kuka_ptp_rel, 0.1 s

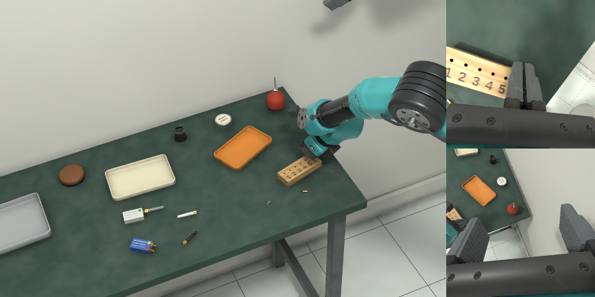R joints -10 18 107 -62 12 -156, 706 -219 400, 76 17 -62, 42 -87 27, 94. L joints -12 53 91 120 -13 40, 693 -4 44, 50 -21 -84, -38 -93 0, 1. Camera 346 1342 1426, 29 -65 -70, -94 -33 -7

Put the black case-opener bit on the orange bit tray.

L: PTP_REL {A1 -0.01, A2 -0.18, A3 0.05, A4 0.43, A5 -0.06, A6 -0.43}
L: GRIP(1.6)
